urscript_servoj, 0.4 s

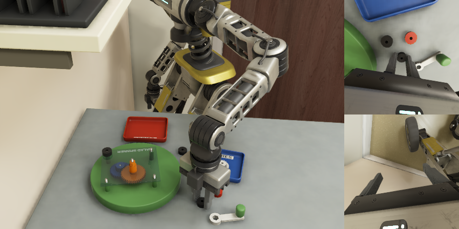R joints -42 9 -1 83 9 -41 0, 42 -272 459, 0 0 -100, 0 100 0, 110. L joints 39 90 -53 70 -85 77 0, 322 640 856, 0 0 -100, -37 93 0, 24. Torso joints 378. Base. Camera 660 1136 1532, -37 -73 -58, -89 45 0
servoj([-0.7288, 0.1612, -0.0244, 1.4418, 0.1618, -0.7111, 0.0037]) # right
rq_move(0) # right
servoj([0.6824, 1.5787, -0.9305, 1.2167, -1.4794, 1.3422, 0.0052]) # left
rq_move(199) # left
set_torso([0.378])
set_base([0.000, 0.000, 0.0000])

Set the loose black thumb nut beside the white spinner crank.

servoj([0.6813, 1.5795, -0.9317, 1.2182, -1.4786, 1.3398, 0.0060]) # left
rq_move(167) # left
